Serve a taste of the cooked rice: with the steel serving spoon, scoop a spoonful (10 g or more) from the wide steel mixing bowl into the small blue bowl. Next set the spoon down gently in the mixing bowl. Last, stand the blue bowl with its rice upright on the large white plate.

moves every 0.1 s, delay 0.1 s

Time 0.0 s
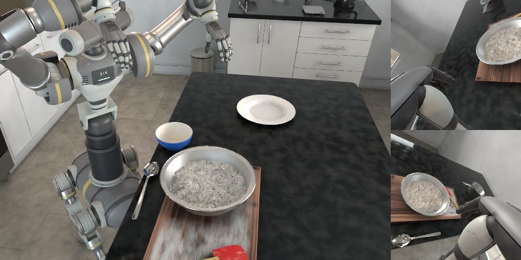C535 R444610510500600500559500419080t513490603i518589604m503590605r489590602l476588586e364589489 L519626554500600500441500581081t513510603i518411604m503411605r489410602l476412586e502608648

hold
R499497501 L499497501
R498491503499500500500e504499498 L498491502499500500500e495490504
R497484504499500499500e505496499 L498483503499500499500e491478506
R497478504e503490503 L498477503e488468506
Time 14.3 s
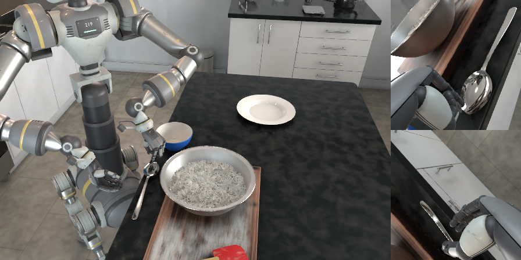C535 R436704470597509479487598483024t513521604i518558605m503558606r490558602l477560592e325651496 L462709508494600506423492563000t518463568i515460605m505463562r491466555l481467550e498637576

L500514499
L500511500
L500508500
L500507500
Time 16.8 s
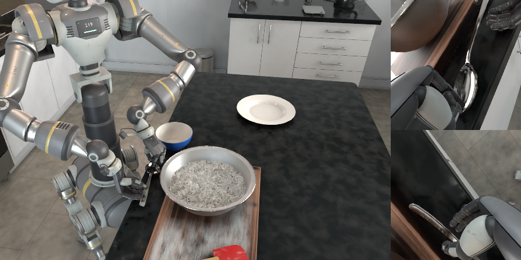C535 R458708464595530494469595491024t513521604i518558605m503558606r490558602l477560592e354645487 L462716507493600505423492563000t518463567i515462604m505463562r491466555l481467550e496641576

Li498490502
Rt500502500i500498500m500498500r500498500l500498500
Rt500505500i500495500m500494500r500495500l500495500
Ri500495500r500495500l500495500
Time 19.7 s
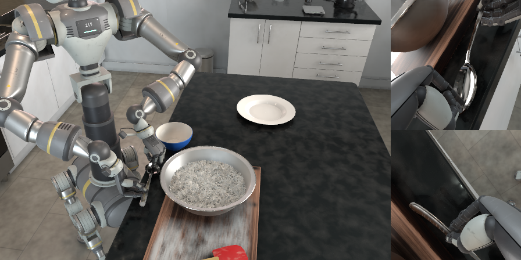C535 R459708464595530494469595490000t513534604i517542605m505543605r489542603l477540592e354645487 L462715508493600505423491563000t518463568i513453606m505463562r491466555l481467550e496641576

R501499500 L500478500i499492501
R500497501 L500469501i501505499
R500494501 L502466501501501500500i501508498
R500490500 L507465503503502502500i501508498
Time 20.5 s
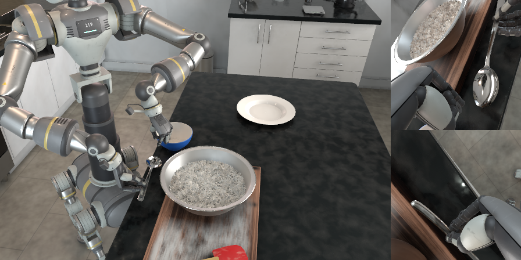C535 R459697463596528492472596492000t513534603i517543605m505543605r489542603l477540592e351641485 L471690513482596520430473567000t518463568i514459605m505463562r491466555l481467550e507625585

R499464496502504494500e489486495 L544492521518510516500
R499462496502504493500e488487496 L542501520517510516500
R499462496502504493500 L535508518514509515500
R499465495501504493500 L525509514511507511500
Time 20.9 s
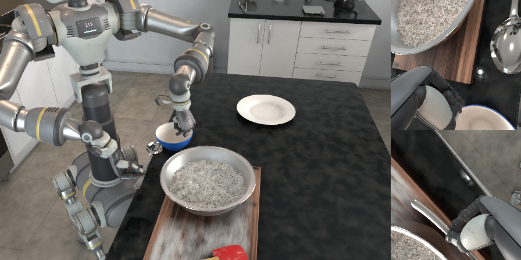C535 R458681461597519487480598495000t513534604i517543605m505542605r491542602l477540592e346635484 L488689522465582545449443565000t518463568i514459605m505463562r491466555l481467550e510622593

R499471496501504494500 L516507509507505507500
R499479497501503496500 L508504504504502503500
R500486499501501497500
R500493499
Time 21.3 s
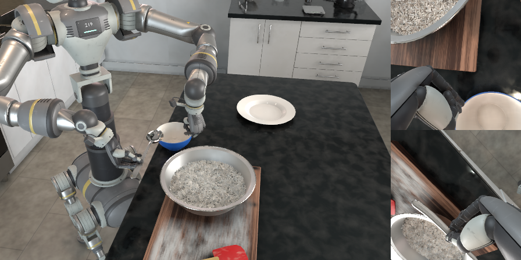C535 R458671460598513483487599497000t514534604i517543605m505542604r491541602l477540592e343633483 L492691525462576552456436562000t518463568i514459605m505463562r491466555l481467550e510623593

R500498500
hold
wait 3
R500500501
hold
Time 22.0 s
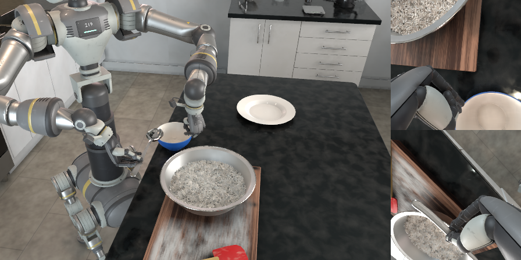C535 R458671460598512483487599497000t514534604i517543605m505542604r491541602l477540592e343633483 L492691524462577552455436562000t518463568i514459605m505463562r491466555l481467550e510623593

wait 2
Lt500500502i500498501m500500501
Ri498482490r500493496 Lt499502515i499486503m500500510r500501504l500500501
Lt497516532i500469503m499490527r499498522l501502512
Lt496536534i501459500m498465539r498476543l499491533
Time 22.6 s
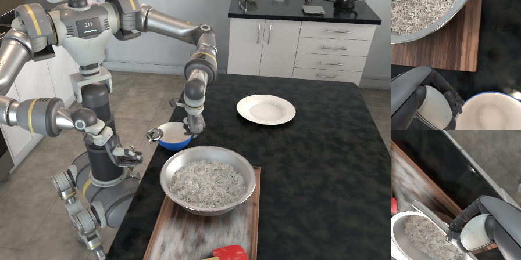C535 R458671460598512483487599497000t514534604i518543605m505542604r490541602l477540592e343633483 L492691524462577552455436562000t517463576i514453607m505464568r491467558l482468551e510623593

Lt496544521i503468498m499454532r498452541l496463539
Ri497483491r502493496 Lt498532506m499462515r499451524l494445523
Lt499516498i503490497m500480502r499465505l497458505
Lt500507498m500489499r500486499l499480495
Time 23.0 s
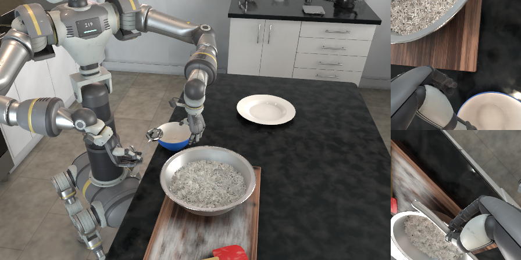C535 R458671460598512483487599497000t514534604i519543605m505542604r490541602l477540592e343633483 L492691524462577552455436562076t513506605i516416606m503419606r489421604l477426592e510623593

Lm500493500r500492499l500491496
Lr500496499
Ll500497499
Ll500499499
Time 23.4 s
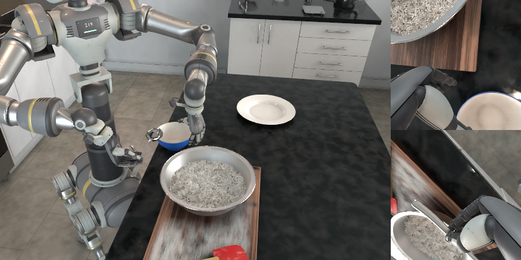C535 R458671460598512483487599497000t514534604i519543605m505542604r491541602l477540592e343633483 L492691524462577552455436562081t513510603i518415605m503410605r489410602l476413586e510623593

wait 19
Li500497499
hold
hold
hold
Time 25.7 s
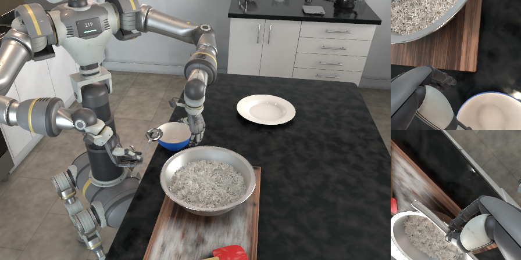C535 R458671460598512483487599497000t514534604i519543605m505542604r491541602l477540592e343633483 L492691524462577552455436562081t513511603i518412605m503410605r489410602l477413586e510623593

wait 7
R501496496499502501500 L500503501t500493502i500502501m500502500r500502500l500502501
R503492490496505502500 L499506502t500490502i500505501m500505500r500505500l500504502
R507485481492508503500 L499512503t500487501i500508501m500508500r500508500l500506503
R510480475490511504500 L498517504t500488500i500510500m500510500r500510500l500507503
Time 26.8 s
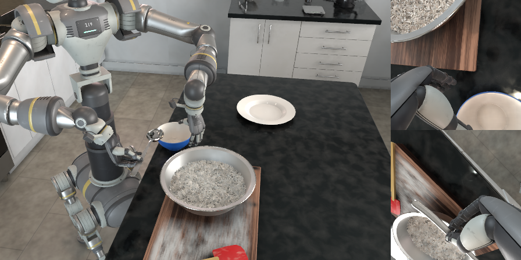C535 R459669457597513478485599493000t514534604i519543605m505542604r491541602l477540592e346632483 L492693525462577552455436562076t513503605i518416606m503414605r489413602l477418589e510624593

R511480475490511504500 L497521504t500490500i500510500m500511500r500511500l500508502
R509482478491510503500 L496521504t500491500i500509500m500511500r500511500l500509501
R507484480492509503500 L496520505t500490500i500510500m500511500r500511500l500509500
R507484480492508503500 L497518504t500489500i500510500m500511500r500511500l499509499
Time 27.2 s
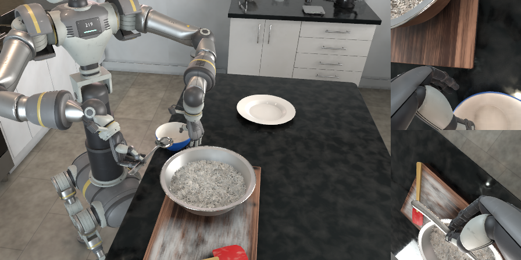C535 R463662447592514464478596483000t514534604i519543605m505542604r491541602l477540592e352630482 L491700527462576552455436562053t513492605i518427606m503425605r489425602l477428592e509627593

R508485481491508504500 L498515503t500489500i500510500m500511500r500511500l499509500
R508485480491509504500e520490499 L499511502t500495500i500506500m500511500r500511500l500504500
R508485481492509503500 L499507502t500497500i500506500m500505500r500505500l500505500
R508485482492508503500 L499504501t500500499i500503500m500501500r500504500
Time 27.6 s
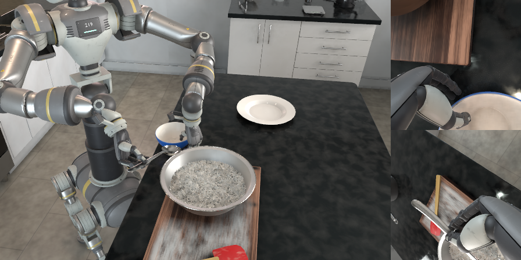C535 R466654437585513449469591473000t514534604i519543605m505542604r491541602l477540592e362626481 L490707528462577552455436562028t513480605i518439606m503440606r489440602l477439592e509631593

R508488484492507504500 Lt500492498i500507499m500501499
R509491487491506504500 Lt500499500i500502500m500502500
R509492488491505504500 Lt500496499i500504499
R508492490492504505500 L500500501t501490497i500506498m500504499
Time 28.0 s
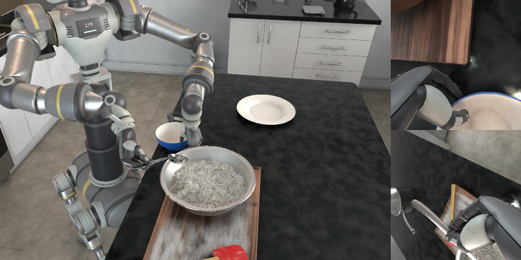C535 R469649431579511440461585465000t514534604i519543605m505542604r491541602l477540592e370624482 L490708528462577552455436562021t513477604i518444606m503442605r489443602l477441592e508631593

R508495493492503506500 Lt500501501i500499500m500501500
R508498496491502506500 Lt499503501i500500501m500501500r500502500l500502500
R508500498491502506500 Lt499503502i500502501m500504501r500505500l500505500
R509500499491501506500e515493504 Lt500497500r500505500l500505500
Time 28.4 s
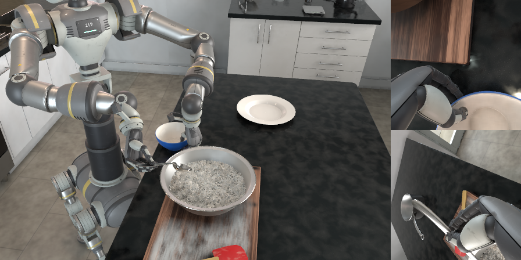C535 R473648427576510435453576456000t514534604i519543605m505542604r491541602l477540592e377623484 L490708528462577552455436562018t513475604i518446605m503444605r489444602l476442592e509631594

R509500499491500506500e515488503 Lt500496500i500506500m500505500r500505500l500505500
R508501500492500507500e516487503 Lt500495500i500505500m500506500r500505500l501505500
R508502501492500507500e517489504 Li500506500m500506500r500505500l501505500
R509502501491500507500e517489506 Lt500496500i500501499m500506499r500506500l500505500
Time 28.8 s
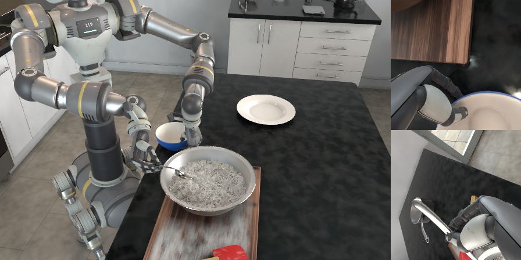C535 R476648427574509434445565447000t514534604i519543605m505542604r491541602l477540592e384618485 L490708528462577552455436562007t513471604i518451606m503451606r489450602l477449592e509631594

R510502501490500508500e521491508 Lt500496500m500506499r500506500l500505500
R511503502489500509500e522492510 Lt500493498i499506498m500502499r500505499l500506500
R509502501491500508500e518494509 Lt502479491i499515495m500505497l500505500
R506501501494500505500e512497506 Lt505468481i499521491m501509495r501507497
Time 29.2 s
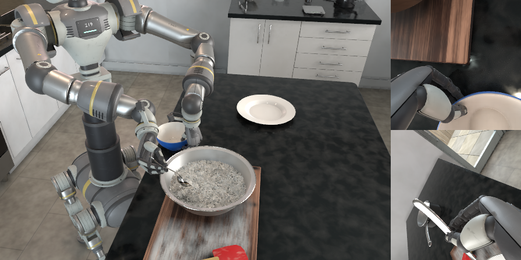C535 R480649427574508433439551439000t514534604i519543605m505542604r491540601l477540592e391615488 L490708528462577552455436562004t513470605i518452605m503454606r489454603l477455592e509631594

R502499500497500502500e506497503 Lt505466479i498522489m501510494r502507497
Li498523489r502508497l500502500
Li499523488m500511494
Lt503469481r501506497
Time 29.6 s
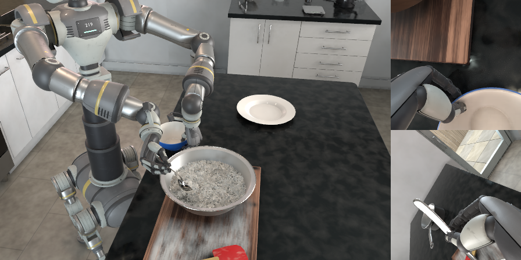C535 R482649427573507432437544436000t514534603i519543605m505542604r491540601l477540592e394614490 L490708528463577552455436562000t514466603i518453606m504455605r490456603l476458592e509631594

Li498524488
hold
L500498499
hold
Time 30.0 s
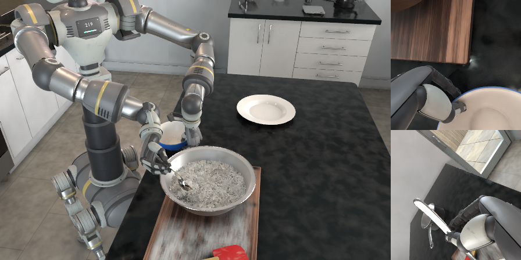C535 R482649427573507432437545436000t514534603i519543605m505542604r491540601l477540592e394614490 L490708528463577552455436562000t514466603i517453606m503456604r490456602l476459592e509631594

hold
hold
R501503502 L500495500
R502507503 L501490500
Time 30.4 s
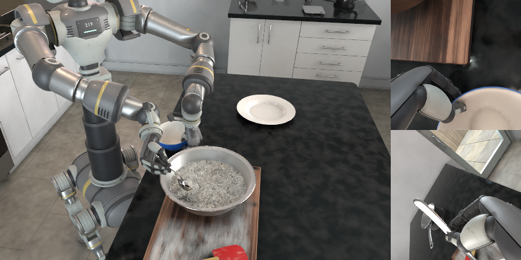C535 R482649427573507432437545437000t514534603i519543605m505542604r491540601l477540592e394614490 L490708528463577552455436563000t514466603i518453606m503456604r490456602l476459592e509631594

R504513505 L501482499
R505517507 L501476498t502469481m501509495
R505519508e510509506 L502473497501499501500
R505518507501500499500e510504507 L504474497500497501500t501469481i498524487r500502499
